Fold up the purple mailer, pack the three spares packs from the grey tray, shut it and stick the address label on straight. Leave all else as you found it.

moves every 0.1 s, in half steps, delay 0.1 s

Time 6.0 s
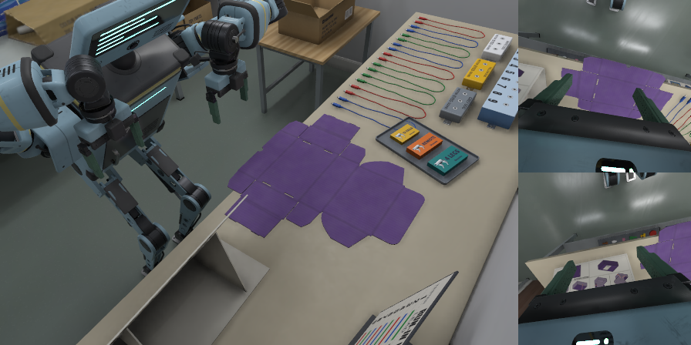C546 R410658418500600499558501581110e338611393 L468671476500600500559500581110e497631547

hold
B500501500
B500504500
B501508500
B502513500
B502517500
B502521499
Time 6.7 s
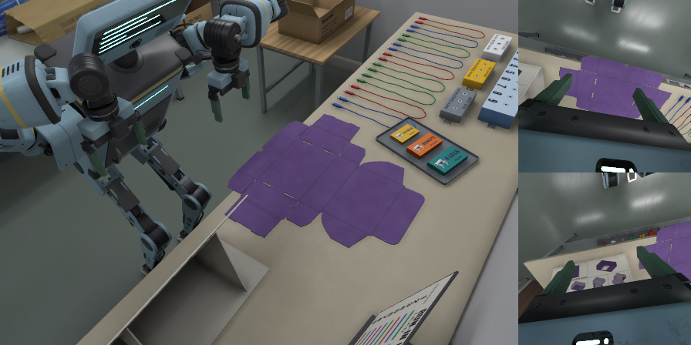C546 R412658421500600499558501581110e340611395 L470671478500600500559500581110e499631549

B503525499
B503528499
B504530500
B504532500
B504535500
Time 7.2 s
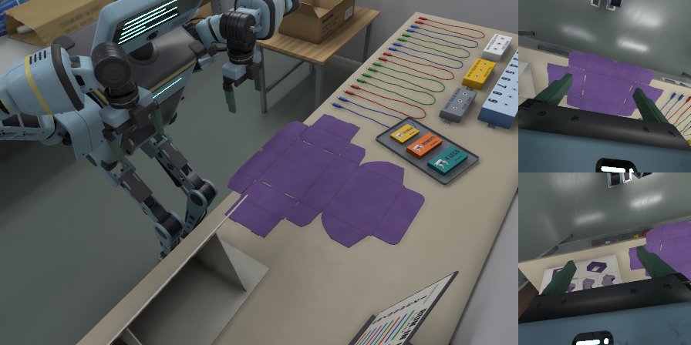C546 R421658431500600499558501581110e349611405 L479671488500600500559500581110e508631559

B504537499
B504538499
B504538499
B504538499
B505538499
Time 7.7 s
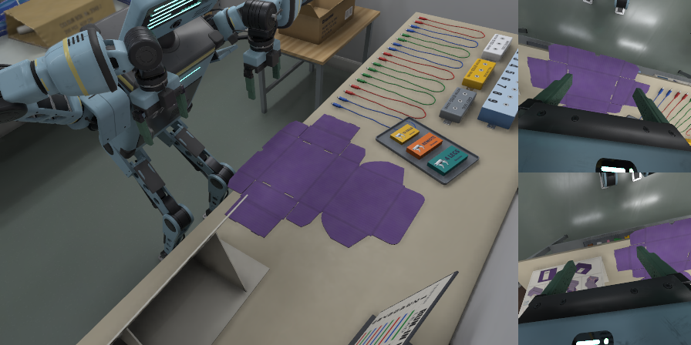C546 R434658445500600499558501581110e362611420 L493671503500600500559500580110e522631573

B505538500
B504537500
B504535499
B504532499
B503530500
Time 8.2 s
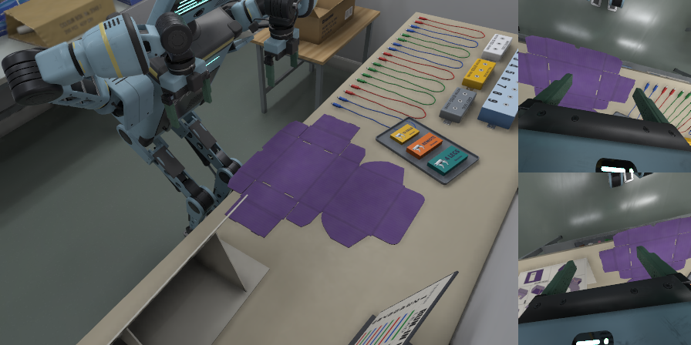C546 R448658460500600499559501581110e375611435 L506672517500600500560500580110e535631588

B503527500
B503523499
B502520499
B502516500
B501512500
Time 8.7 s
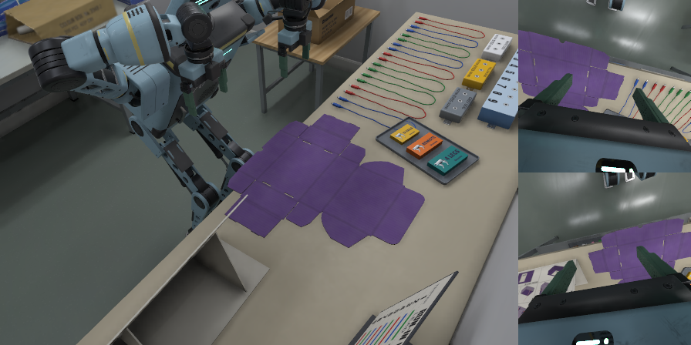C546 R457658470500600499559501581110e384611445 L515672527500600500560500580110e545631598

B501508500
hold
hold
hold
hold
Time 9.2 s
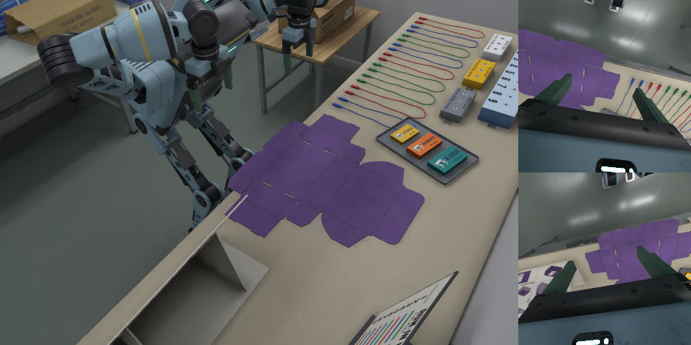C546 R459658473500600499559501581110e387611448 L518671530500600500560500580110e547631600

hold
hold
hold
R500500500502504499500
R500500500503508497500
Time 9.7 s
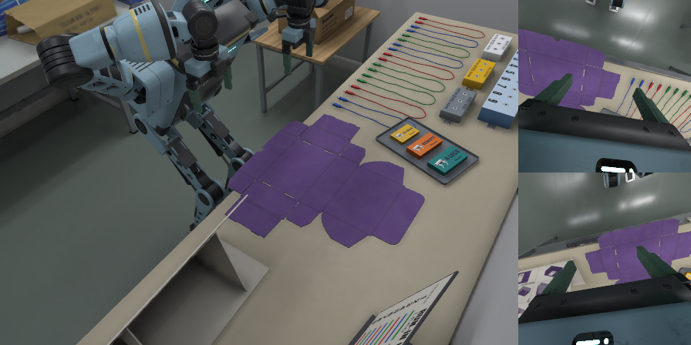C546 R459658473500600499559501581110e387611448 L518671530500600500560500580110e547631600

R500500500505512496500e487498503
R500500500506516495500
R500498500509520492500e478500505
R500498500513524491500e472500508
R500496500515530490500
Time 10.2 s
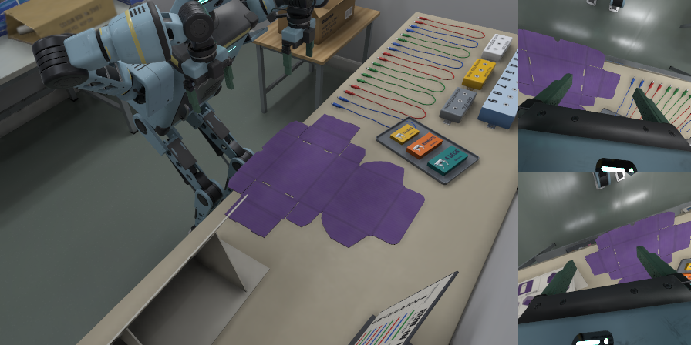C546 R459658473504600504568494573110e383611448 L518672530500600500560500580110e547631600

R502496499516534489500e467504507
R504494499519538489500e464502510
R504492499522542486500e461504510
R506488498527544485500e457510508
R506486495531548484500e454514508
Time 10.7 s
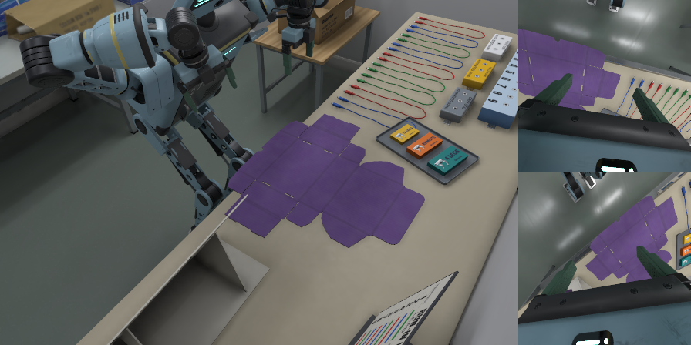C546 R460657473518597517586476544110e374612451 L518671530500600500560500580110e547631600

R509484492534552484500e452516509
R511480491538552483500e452518509
R514474488543554482500e451524508
R514470483547556481500e451528508
R513468478551556483500e451532508
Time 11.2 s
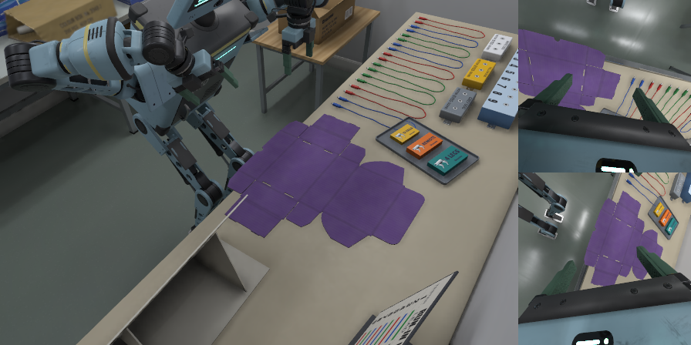C546 R463652471545583533589456489110e361617453 L518671530500600500560500580110e547631600

R513464475555554482500e453536506
R512462471561554482500e456540504
R511460464565554481500e457542502
R509460458571550481500e462544501
R508460454574546482500e466546500
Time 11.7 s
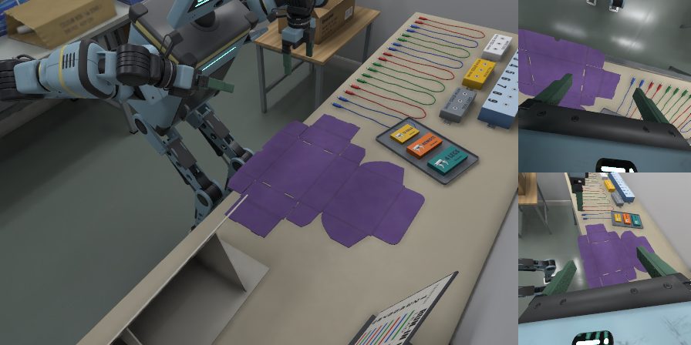C546 R466642464576553538559468426110e349627454 L518671530500600500560500580110e547631600

R507462449577544482500e470552496
R504466446578542483500e475552495
R503472442582536485500e481550493
R503480439584532484500e487550490
R503488439584530484500e491550489
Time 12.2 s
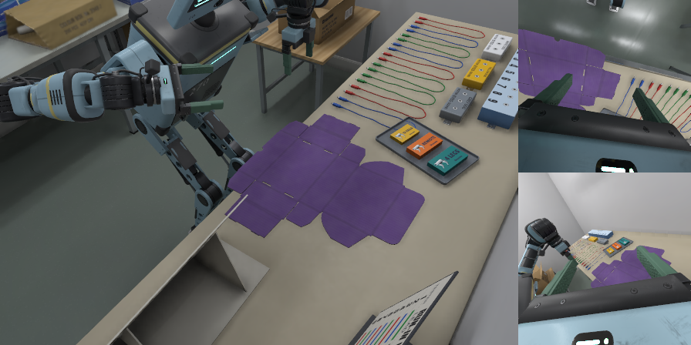C546 R468632450595514527523526406110e342640453 L518671530500600500560500580110e547631600

R505494441583526487500e495546488
R506502442583522487500e497546487
R507512444582520488500e501544486
R508518448580516489500e510540484
R512524453579514490500e510536484
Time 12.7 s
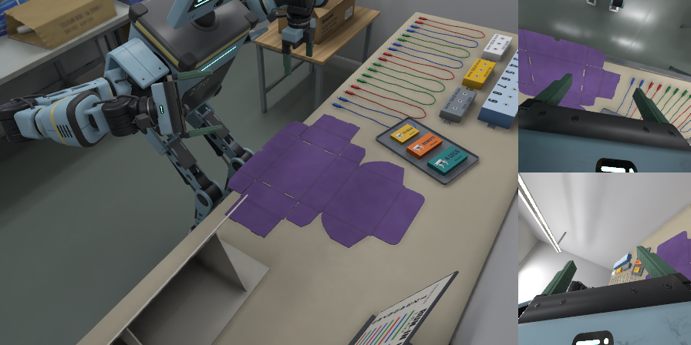C546 R469631434599488504512584448110e341652450 L518671530500600500560500580110e547631600

R515532459574512492500
R517536464571512494500
R518538469567510495500
R519544476563510496500
R520544480558508497500
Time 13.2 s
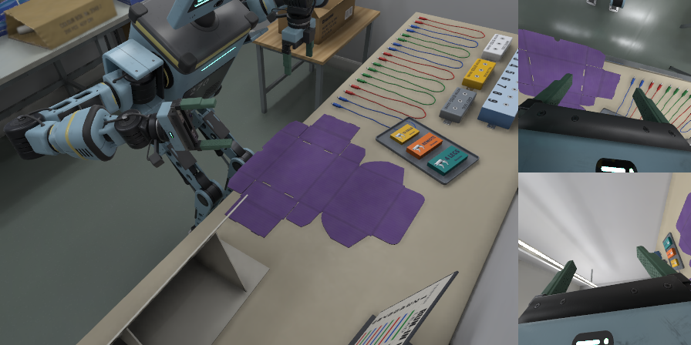C546 R473640423598486483516598512110e344661446 L518671530500600500560500580110e547631600

R518544484554508498500
R516544489551508501500
R515542493545508501500
R515540495541508502500
R514536498537506503500
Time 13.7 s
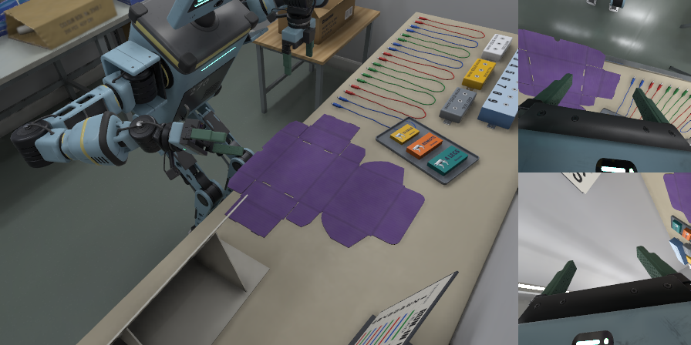C546 R477651419596496471520580556110e349664442 L518671530500600500560500580110e547631600

R511534498531506502500
R510530499527506503500
R506526500523506502500
R504520502517504501500
R504516502513502502500
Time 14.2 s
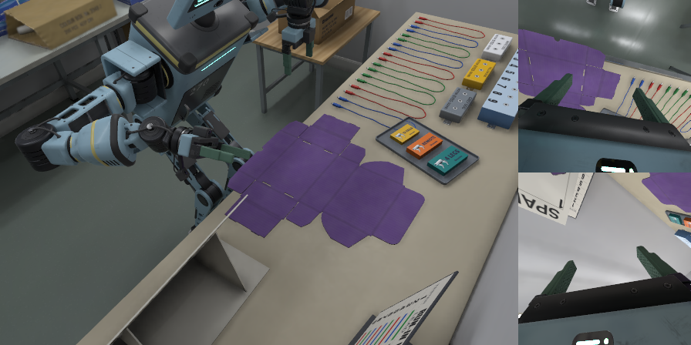C546 R480660419594507466523562575110e352665440 L518671530500600500560500580110e547631600

R504510502510502502500
hold
R500502500
hold
hold
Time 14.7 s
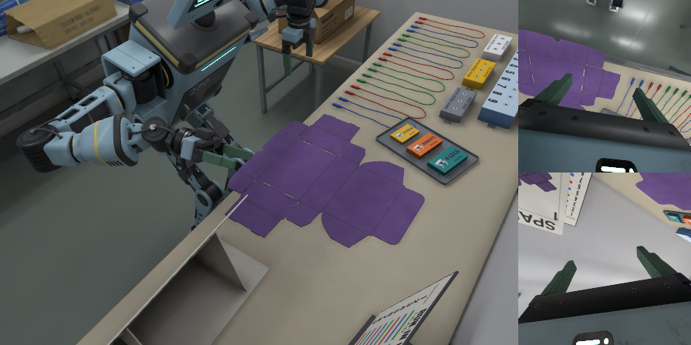C546 R481662419593510465523557579110e353665439 L518671530500600500560500580110e547631600

hold
R509516498516510513460 L515514490500500500460
R519538497532520528460 L533532480500500500460
R530560501537524537460 L551548470500500500460
R534572500537524537460 L559556465500500500460
R534576500537524537460 L563560459500500500460
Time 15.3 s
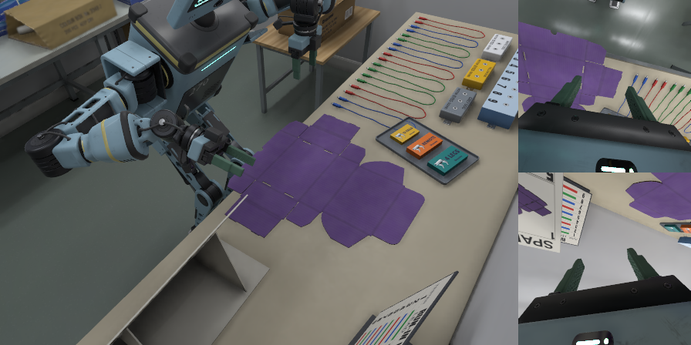C546 R484669418585532459524545586071e362666434 L524677526500600500560500580073e549635598

R534578500537524537460 L564562458498500501460e509536479
R534578500536524535460 L564562461497500500460e506532476
R534578500536524535472 L564562461499500498470e503532473
R533578498537524537500e596502489 L566562460e501534467
R533580498537524537500e595502495 L564562458e501536467
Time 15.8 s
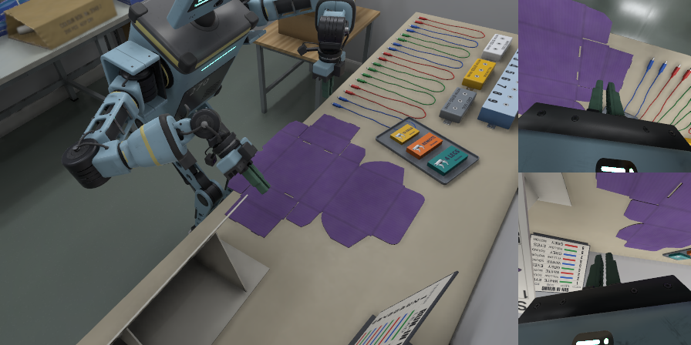C546 R493690418559570460533524591000e387669427 L541694515499600500560501580001e551645592

R533576498536524535500e596506502 L564560458e497536466
R533578501536524535500e596512507 L563562459e495536460
R531578500536524535500 L564564461e491536455
R527578501537524534500 L560566462497500500500
R518576500537524534500 L546570471
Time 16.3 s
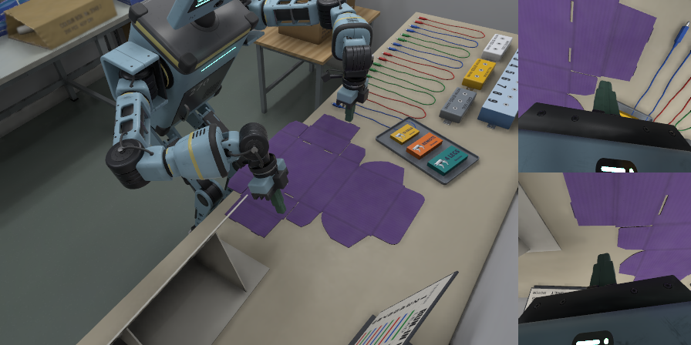C546 R502711417524595481548506588000e413671427 L558710504499600500560501580000e550655581

R508572501533522532500 L531574481
R504556502520514520500 L518560487
R500540500 L506546495
R499526498 L500530497
R499518498 L500520500500500500500
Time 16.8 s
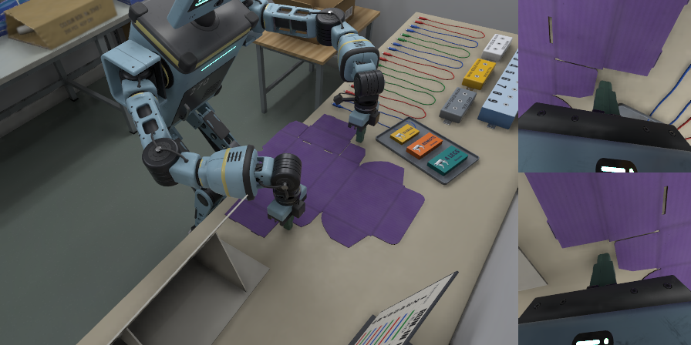C546 R505728418501600502560498580000e429676433 L565727499499600499560502580000e548665575

R499518498 L502512499
hold
hold
R509510508 L499506490
R517504517 L496504483
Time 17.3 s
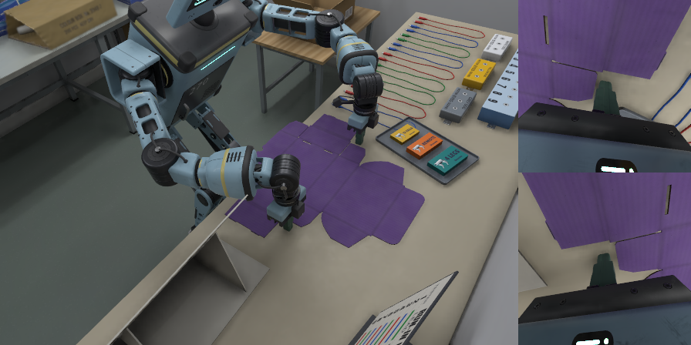C546 R505728418502600501560498580000e429677433 L565729499499600499560502580000e547666574

R520502520 L493504480
R513502512 L494502487
R508494506 L495494491
R507486505502500499500 L495486491
R508474506 L494474490497502503500
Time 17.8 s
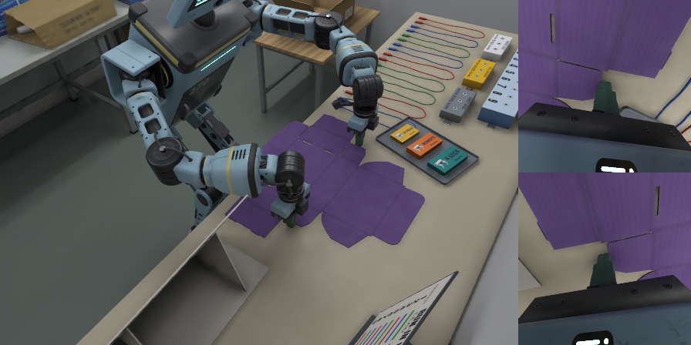C546 R508728420500600501560499580000e432677434 L565728497499600500560501580000e546666572

R509468511505500496500 L491468489495502504500e499478498
R511466516506500495500 L487466485493500504500
R514466520508500493500 L483466480491500505500
R520466523508498493500 L479466476492502507500
R518472521508498493500 L480474477492502507500
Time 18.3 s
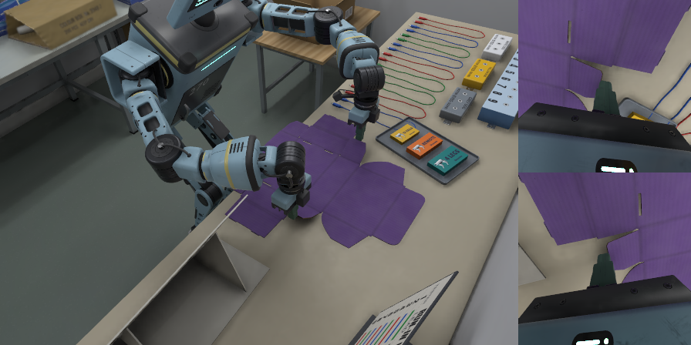C546 R509719422503600504561495579000e432674434 L563720495497600496560505580000e546662572

R499494496e490496495 L500496503
R478520469505500496500e471504488 L519520531495502504500
R480544470509500492500 L520544530491500508500
R493552492514500488500 L507552508484500511500
R506528510514500488500 L491528489484500511500
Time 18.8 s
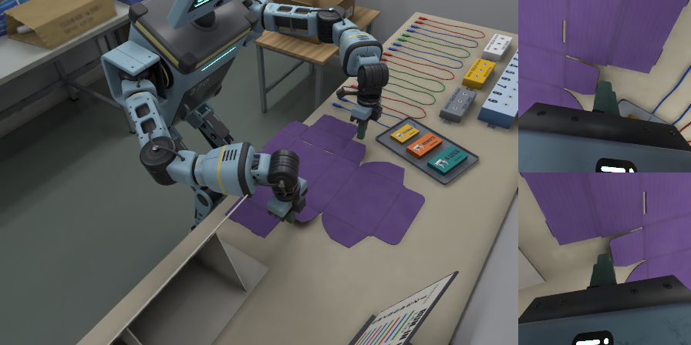C546 R507723419508599511560486579000e429674432 L565723497492599489560513579000e549663577

R514486517512500490500 L486486480487500509500
R523454530512500490500 L477454470489500509500
R533444545513500491500 L467446455489500509500
R545456559512498492500 L456456440487500509500e487480469
R549476563512500492500 L454476437487500509500e486492465
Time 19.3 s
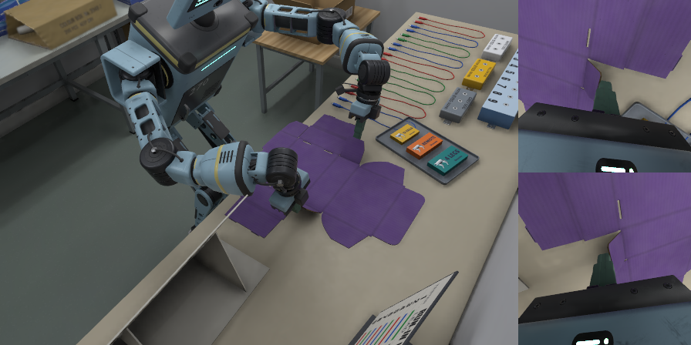C546 R512716426517596522558472576000e429676432 L559717490483596478558527577000e549665578

R545494562511500491500 L456494440488500508500e484508466
R541514557511500491500 L458514444491500508500e481520466
R536534548 L466534451494500505500e479522463
R531546539503500497500 L472546458
R521550527 L481550472
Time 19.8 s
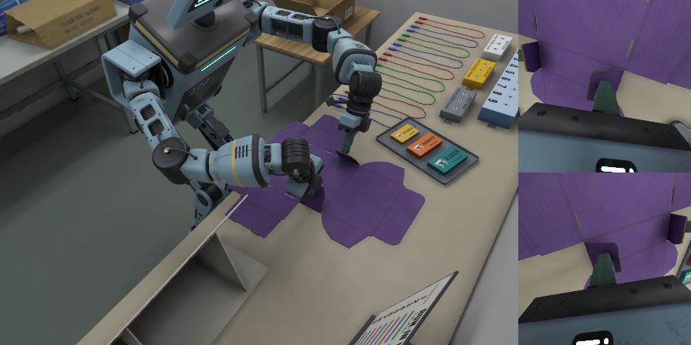C546 R524718441522593530556463574000e436678436 L549719475477593471556537574000e544667568

R511548516 L487546485
R505530506 L495528494
L499512498
R500508500 L499508498
hold
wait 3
